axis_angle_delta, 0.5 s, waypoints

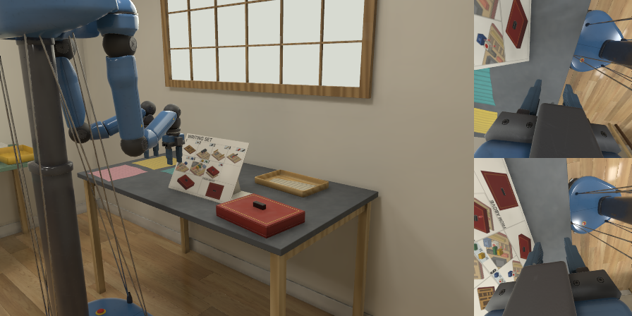R 400 -88 196, -1 -1 -100, -100 0 1, 45. L 401 87 199, 0 0 -100, -100 0 0, 45. Base. Camera -743 -1477 654, 73 64 -25, 66 -75 -2

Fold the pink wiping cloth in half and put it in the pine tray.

right position: 0.0 0.0 0.0
left position: 0.0 0.0 0.0
base: 0.4 13.9 -0.7
